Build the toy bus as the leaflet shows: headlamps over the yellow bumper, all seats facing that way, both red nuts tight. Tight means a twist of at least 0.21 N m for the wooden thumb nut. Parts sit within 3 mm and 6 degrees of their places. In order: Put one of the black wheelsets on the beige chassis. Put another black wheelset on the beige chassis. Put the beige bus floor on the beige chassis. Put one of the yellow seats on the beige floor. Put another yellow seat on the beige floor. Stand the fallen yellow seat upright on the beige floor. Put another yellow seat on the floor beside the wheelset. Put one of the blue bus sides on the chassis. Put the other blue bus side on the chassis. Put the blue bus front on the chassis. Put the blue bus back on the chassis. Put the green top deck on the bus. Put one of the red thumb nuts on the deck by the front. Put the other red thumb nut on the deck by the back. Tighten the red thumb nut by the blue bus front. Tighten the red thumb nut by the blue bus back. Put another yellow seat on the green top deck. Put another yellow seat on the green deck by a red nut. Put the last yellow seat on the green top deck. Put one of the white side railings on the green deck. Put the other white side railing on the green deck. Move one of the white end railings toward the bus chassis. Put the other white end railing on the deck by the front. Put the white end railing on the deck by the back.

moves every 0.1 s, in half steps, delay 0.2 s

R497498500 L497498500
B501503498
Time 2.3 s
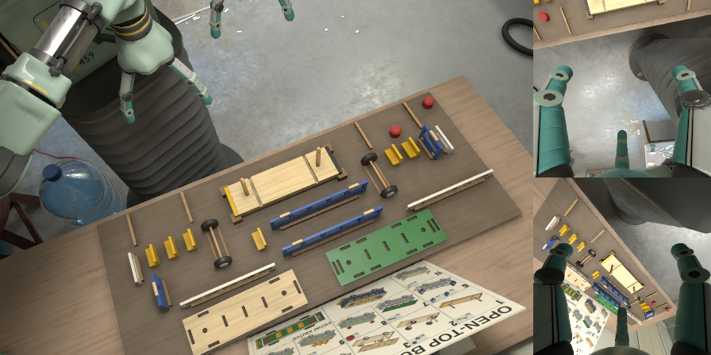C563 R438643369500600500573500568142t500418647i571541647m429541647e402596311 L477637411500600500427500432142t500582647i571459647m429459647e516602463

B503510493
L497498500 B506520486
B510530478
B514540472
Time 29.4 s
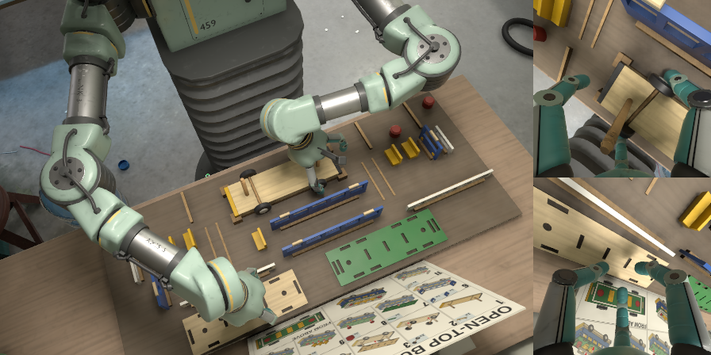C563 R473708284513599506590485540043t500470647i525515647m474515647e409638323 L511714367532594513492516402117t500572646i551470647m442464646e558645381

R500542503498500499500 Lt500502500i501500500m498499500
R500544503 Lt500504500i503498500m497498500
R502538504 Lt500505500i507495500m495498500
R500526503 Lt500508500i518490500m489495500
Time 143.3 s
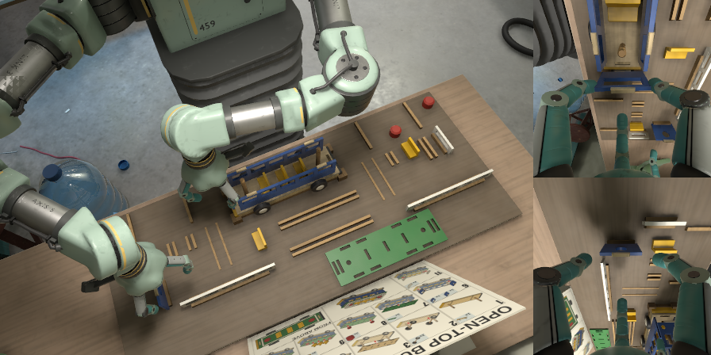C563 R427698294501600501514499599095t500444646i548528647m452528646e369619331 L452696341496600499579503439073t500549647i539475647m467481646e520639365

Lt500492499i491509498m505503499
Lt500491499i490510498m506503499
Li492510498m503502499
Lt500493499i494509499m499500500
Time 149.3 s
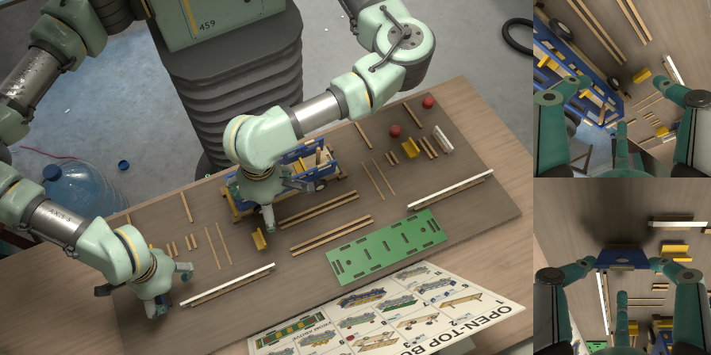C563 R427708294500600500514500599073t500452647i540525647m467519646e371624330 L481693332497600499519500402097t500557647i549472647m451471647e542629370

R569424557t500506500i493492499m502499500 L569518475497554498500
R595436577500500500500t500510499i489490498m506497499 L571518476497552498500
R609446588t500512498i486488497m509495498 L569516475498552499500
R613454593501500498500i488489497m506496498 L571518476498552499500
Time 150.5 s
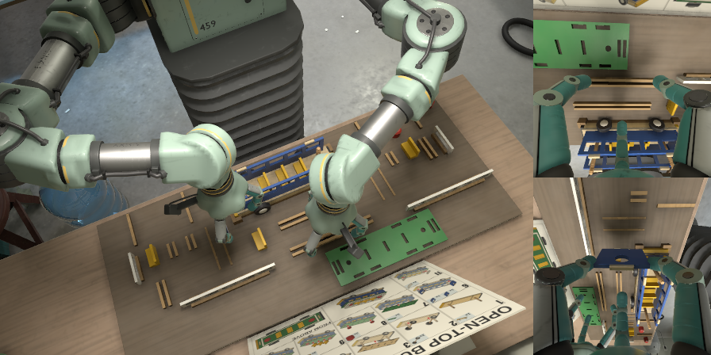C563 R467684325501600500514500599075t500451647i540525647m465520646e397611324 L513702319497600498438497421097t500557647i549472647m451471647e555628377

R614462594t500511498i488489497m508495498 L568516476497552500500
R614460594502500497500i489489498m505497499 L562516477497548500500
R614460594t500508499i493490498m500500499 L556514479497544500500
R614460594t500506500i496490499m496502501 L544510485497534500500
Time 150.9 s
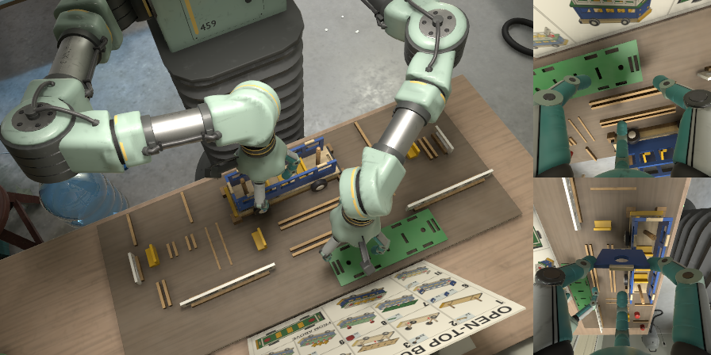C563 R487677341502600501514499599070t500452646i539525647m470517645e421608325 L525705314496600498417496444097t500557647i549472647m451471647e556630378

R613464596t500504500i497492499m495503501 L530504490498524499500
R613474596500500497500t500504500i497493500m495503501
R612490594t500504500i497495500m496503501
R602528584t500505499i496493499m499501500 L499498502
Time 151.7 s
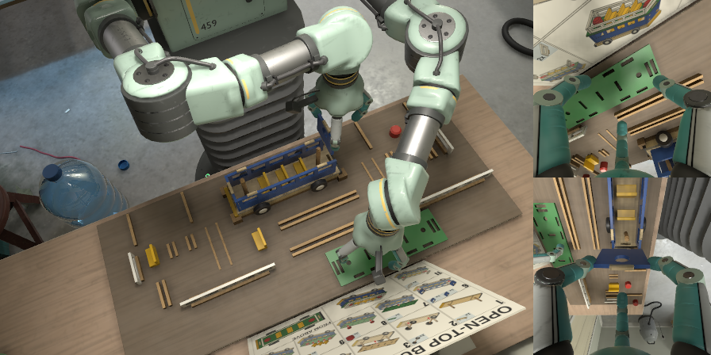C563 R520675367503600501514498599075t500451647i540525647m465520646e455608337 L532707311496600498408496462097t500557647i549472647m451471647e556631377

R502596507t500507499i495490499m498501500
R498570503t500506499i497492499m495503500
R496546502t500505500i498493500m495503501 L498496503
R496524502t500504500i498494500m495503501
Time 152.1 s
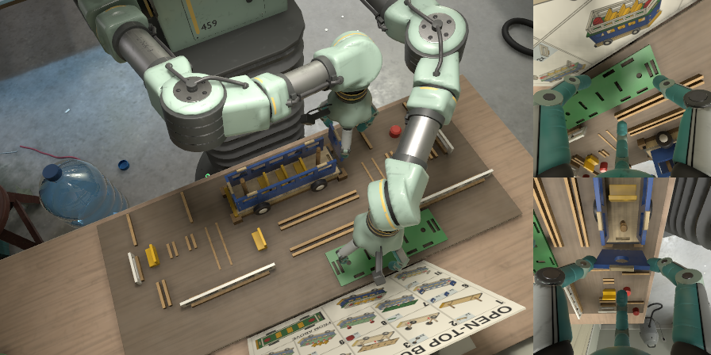C563 R525693371503600502514498599071t500451647i539525647m469518645e461622339 L532708311496600498408496462097t500557647i549472647m451471647e556631377

Rm497502501
Rt500507499i492492498m502499499
R497498500t500510499i488490498m507496499
Rt500511498i487489497m508495498
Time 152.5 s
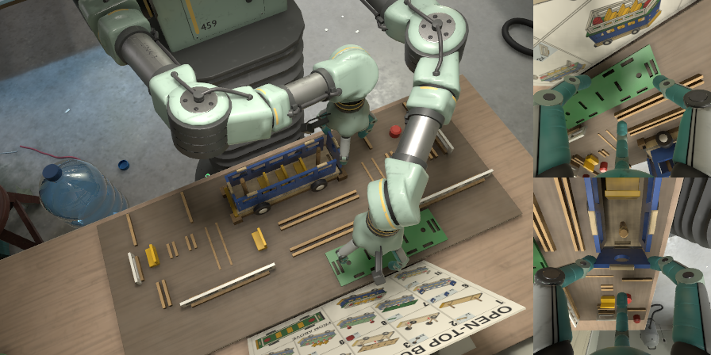C563 R525698371503600502514498599076t500451647i541525647m464521646e461624339 L532707311496600498408496462097t500557647i549472647m451471647e556631378

Rt500510499i489489498m505497499
Rt500508499i494489498m499501500
Rt500506500i496490499m496503501
Rt500505499i497492499m494504501 L496496502
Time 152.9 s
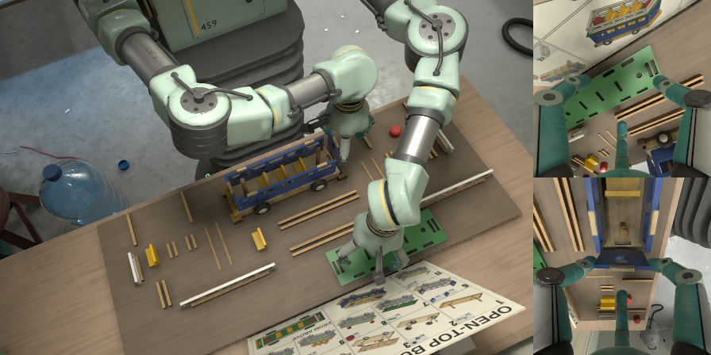C563 R525698371503600502514498599069t500452646i538526647m471517645e461624339 L533708311496600498408496462097t500557647i549472647m451471647e556631378

R494498501t500504500i497493499m495503501 L493496502
Rt500504500i497495500m496502501
Rt500505500i496493500m499501501
Rt500508499i492491498m504498499
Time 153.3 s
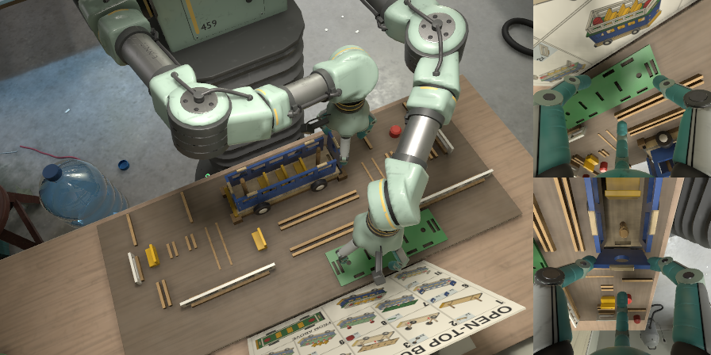C563 R525698371503600502514498599074t500451646i540525647m466520646e461624339 L532707311496600498408496462097t500557647i549472647m451471647e556631377

Rt500511499i488489498m507496499
hold
Rt500509499i491490498m502499500
R493498500t500506499i496491499m497502500 Li498501500m501501500
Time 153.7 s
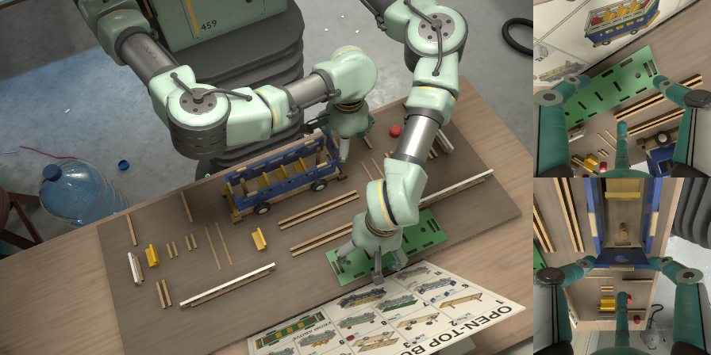C563 R524698371503600502514498599071t500452647i539525647m469518646e461624339 L532707311496600498408496462097t500557647i549472647m451471647e556631377

R488500499498498499500t500504499i497492499m495503500 Lt500495500i493503500m506504500
R484504498i498493500m494503501 Lt500497500i497501500m503502500
R483506500498496499500t500504500i497494500m495502501 Lt500497500i496502500m503502500
R486506499t500505500i495493499m499500500 Lt500493500i492505500m508505500
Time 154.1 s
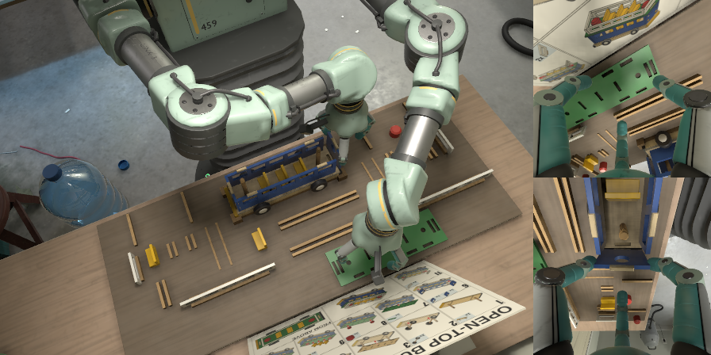C563 R524698370503600502514498599073t500451647i539525647m468519646e460624339 L532707311496600498408496462094t500556647i547473647m452472647e556631377

R490506500498498499500t500508499i491491498m504498499 Lt500501500i499501500m502501500
R494506501t500511499i488489498m508496499 Lt500501500i502499500m499499500
R496506502i488489498m507496499
R496508502t500509499i491489498m502499500 Lm497498500
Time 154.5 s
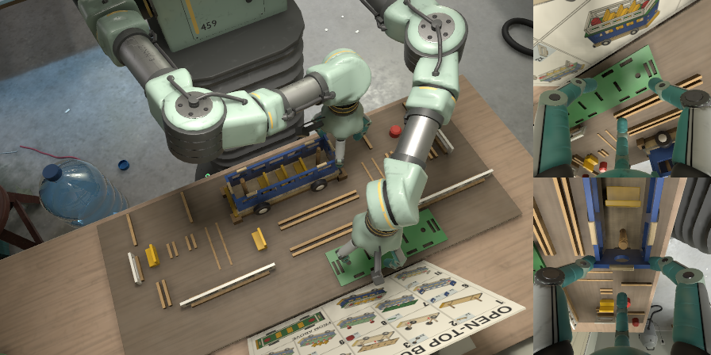C563 R522700370504600501512498599075t500451647i540525647m465520646e459625338 L532707311496600498408496462080t500550647i541476647m459476647e556631377

R496510502t500507500i495490499m497501501
R497510500t500505500i497491500m495503501
Rt500504500i498493500m495503501
Rm495503500
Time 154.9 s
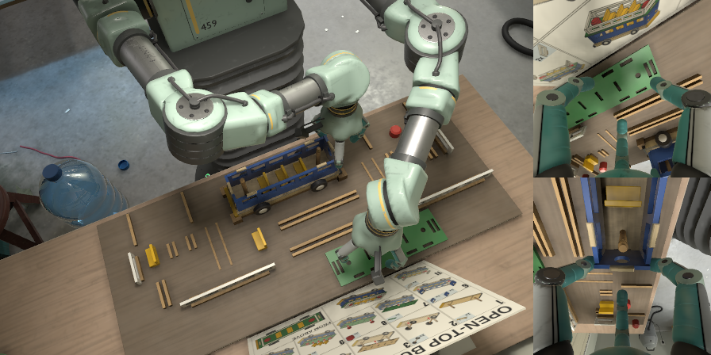C563 R522701370504600501512499599071t500452647i539525647m469518646e459626338 L532707311496600498408496462088t500553647i545474647m455474647e556631377

Rt500503499i497494499
hold
Rt500506499i493491498m503498499
Rt500510499i490489498m507496499
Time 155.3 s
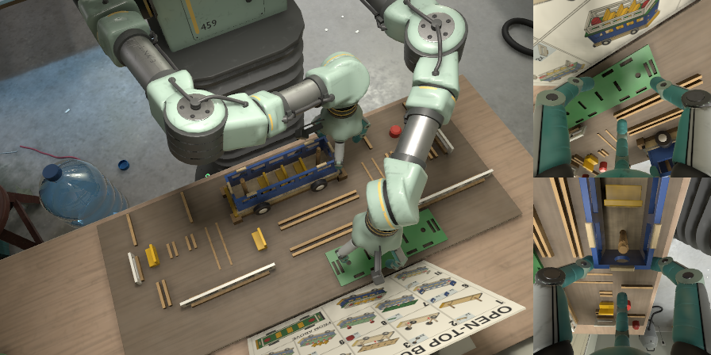C563 R522702370504600501512499599076t500452647i540525647m464521646e459626338 L532707311496600498408496462088t500553647i545474647m455474647e556631377

Rt500505500i495494500m503498500 L498508503
Rt500499500i501500500m497502500 L498524503
Rt500498500i502501500m494504501 L499540502500502500500
Rt500496500i503501500m493504500 L499554502
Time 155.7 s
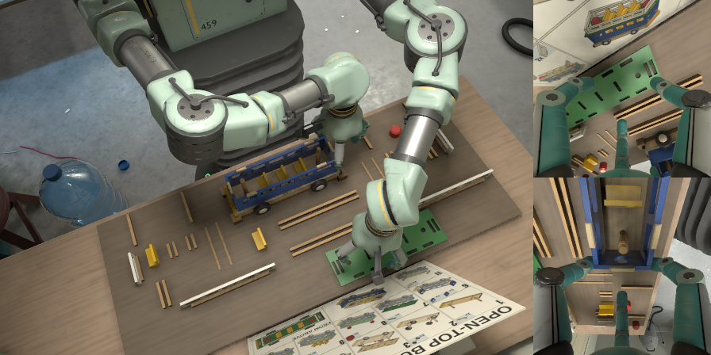C563 R522702370504600501512499599072t500452646i539526647m468519646e459626338 L532708311496600498408496462088t500553647i545474647m455474647e556631377

Rt500496500i504501500m494503500 L498552503
Rt500492500i508503500m489506500 L498544503
Rt500495500m490506500 L498528503
Ri505501500 L498514503
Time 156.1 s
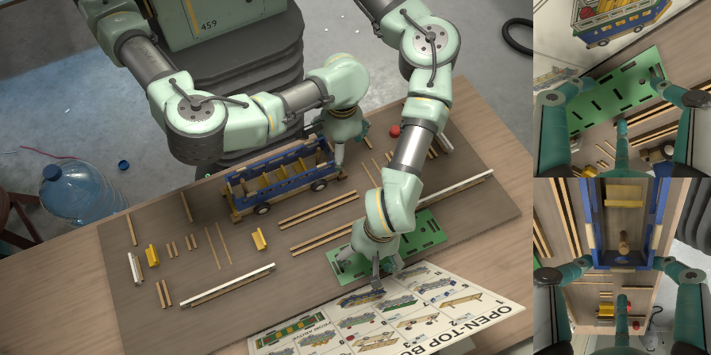C563 R522702370504600501512499599084t500447646i543527647m460523646e459626338 L532716311496600498407496462088t500553647i545474647m455474647e554636377

Rm496502500
hold
hold
hold
Li495503500m507504500
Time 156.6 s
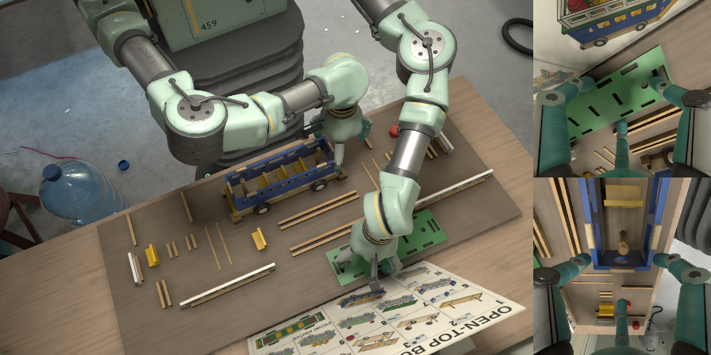C563 R522702370504600501512499599097t500443646i549529647m451528646e459626338 L532719311496600498407496462089t500553647i545474647m455474647e554638377

Li493504500
Lm507504500
Lm507504500
Lm508503499
hold
Li497501500m505501500
Lm504501500
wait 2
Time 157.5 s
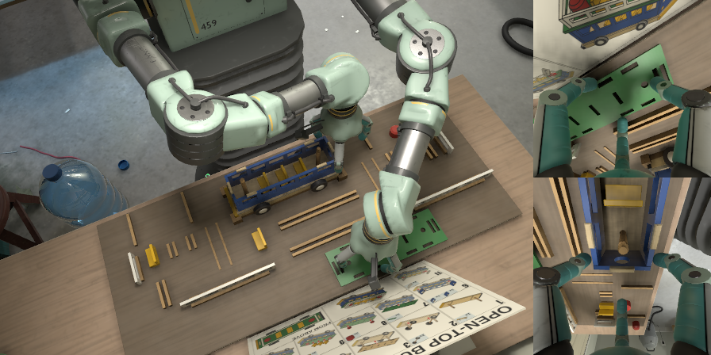C563 R522702370504600501512499599097t500443646i549529647m451528646e459626338 L532719311496600498407496462083t500553647i542476647m459477647e554638377

R496480502t500501500i500499500m501500500
R494460501500498500500 L496500502499500502500
R478436493500486500500
R459426484499474502500
R438436476499460502500i499500500
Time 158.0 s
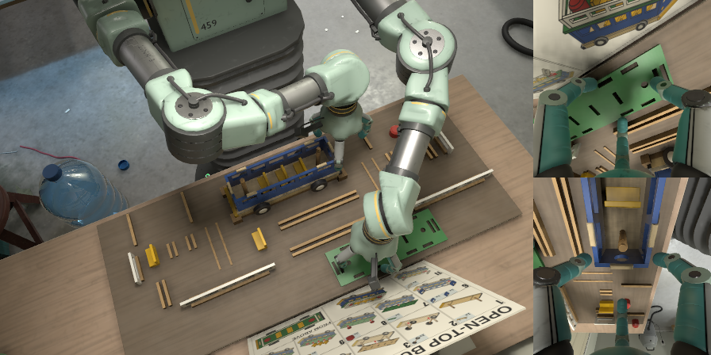C563 R521698370504600501511499599096t500444646i549528647m451528646e458623337 L532719311496600498407496462083t500553647i542476647m459477647e554638377

R426454472499452502500
R420474470500448500500
R419484468500446500500
R419490468500446500500
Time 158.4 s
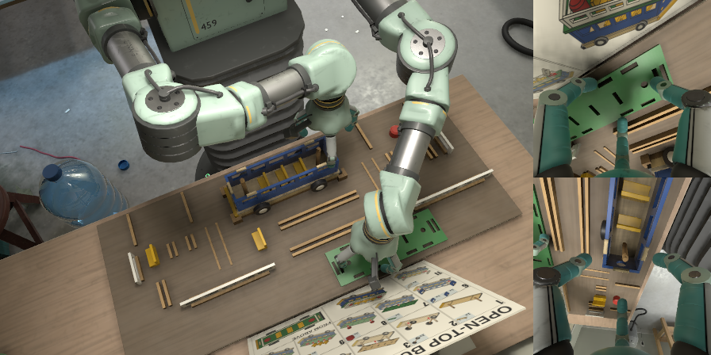C563 R513690366504600501491500600096t500444646i549528647m451528646e452617334 L532719311496600498407495462083t500553647i542476647m459477647e554638377

R419492468499446502500
R419494468499446502500
R419494468499446502500
R419494468499446502500
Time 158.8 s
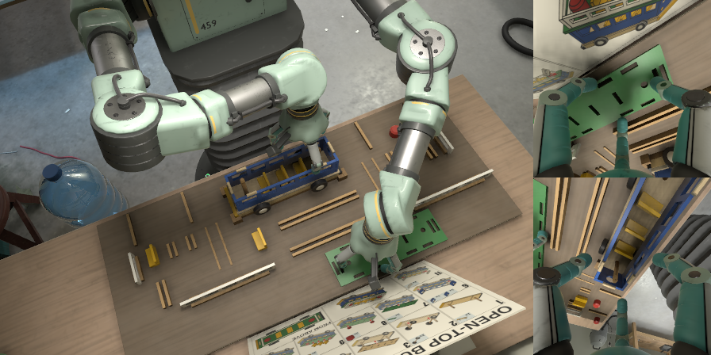C563 R501689361503600502463500593096t500444646i549528647m451528646e440613329 L532719311496600498408496462083t500553647i542476647m459477647e554638377

R419494471499446502500
R419494471499446502500
R419494471499446502500
R420494470500446500500 L498494503
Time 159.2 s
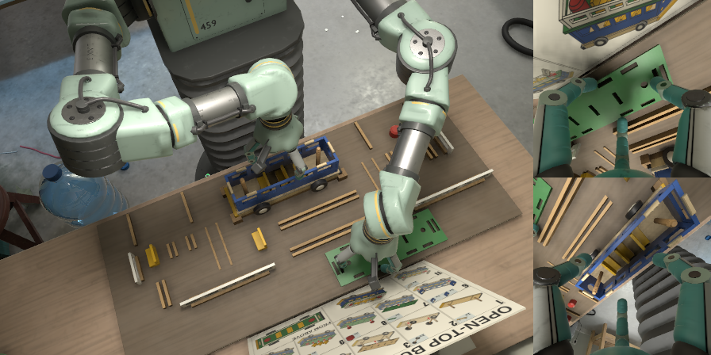C563 R488688356502600502438500578096t500444646i549528647m451528646e428610326 L532719311496600498408496462083t500553647i542476647m459477647e554638377

R419494468499448502500 L498484503
R419496468499448502500 L498466503
R420496470499446502500 L495446504
R422494471500446500500 L485426514m505501500
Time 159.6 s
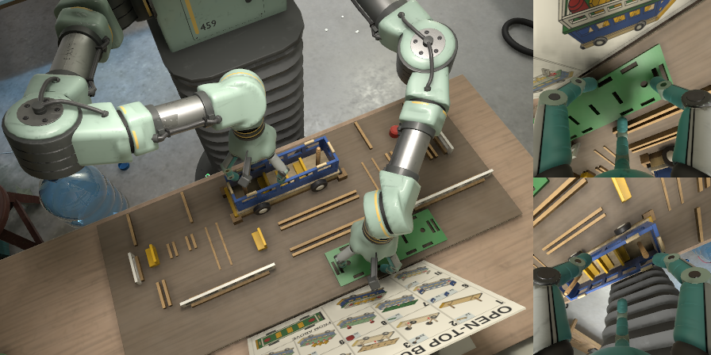C563 R476688351501600502418500557096t500444646i549528647m451528646e415607325 L532718311496600498407495462083t500553647i543477647m459477647e554638377

R422494471500446500500 L467414527m505502500
R419494471499446502500 L443414545m506502499
R419494471499446502500e419482514 L423420559
R419494471499446502500e421482518 L407432570
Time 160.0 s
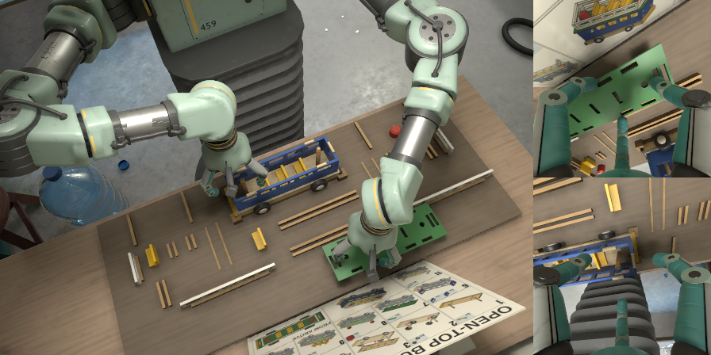C563 R463687346501600502405500531096t500444646i549528647m451528646e401605325 L529707313496600498407495462082t500553647i543477647m460478647e556632378

R422494471500446500500 L400440575i495501500m504501500
R422494471498446499500 L397448580e496472499
R422494471498446499500 L396450582e488478493
R421494468497446500500 L394452580
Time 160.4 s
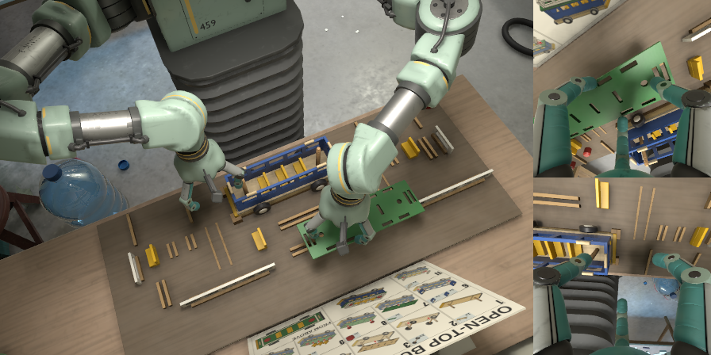C563 R451687341500600502400500502096t500444646i549528647m451528646e388602328 L515697323496600497407495462082t500553647i543477647m460478647e559623380

R421494468499446502500 L394452580
R422494471499446502500 L394454580
R422494471499446502500e417516533 L396458582
R422494471498446499500e418528536 L397462580
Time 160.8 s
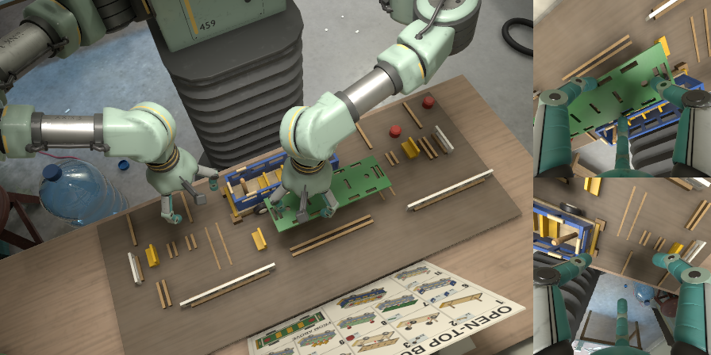C563 R438686336500600501404500473096t500444646i549528647m451528646e375601332 L499690335496600497407495462082t500553647i543477647m460478647e557619379

R422494471498446499500e415534539 L403474575
R422494471500446500500e423536539 L419496564
R425494470499446502500e428538539 L438514549502502501500
R429494474499450502500e439534537 L463526532
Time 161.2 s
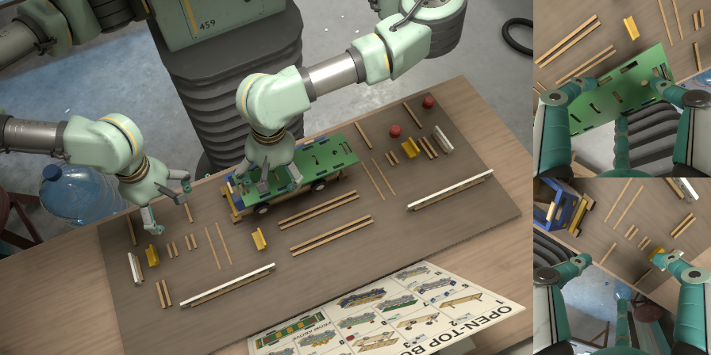C563 R426685331501600501415501447096t500444646i549528647m451528646e361604338 L483685347496600498407495462082t500553647i543477647m460478647e550616375

R438494476499454502500e447534533 L484524518
R452496481499464502500 L496518509
R466496489499474502500 L501508506500500500500
R481496496
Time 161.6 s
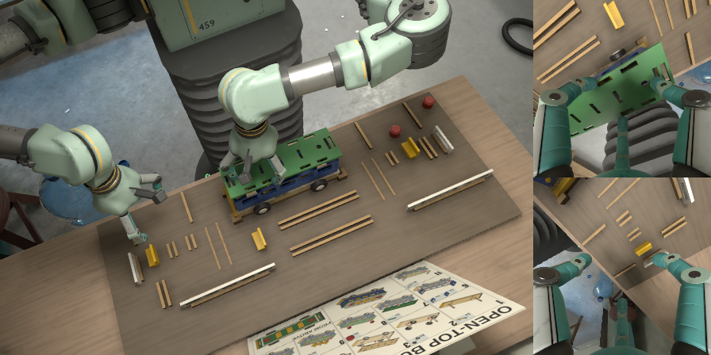C563 R415685326500600500432501426096t500444646i549528647m452528646e350609345 L476688351496600498407495463082t500553647i543477647m460478647e546618372

hold
R497496500500498500500
R500498503
R500498503
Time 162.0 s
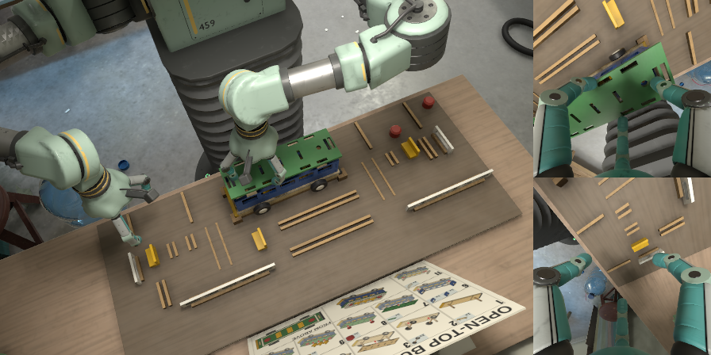C563 R411685325500600500439500421096t500444646i549528647m451528646e346611347 L476689352496600498407495463082t500553647i543477647m460478647e545619372

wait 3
R502496504 L503498502
R504496505 L505498504
hold
hold
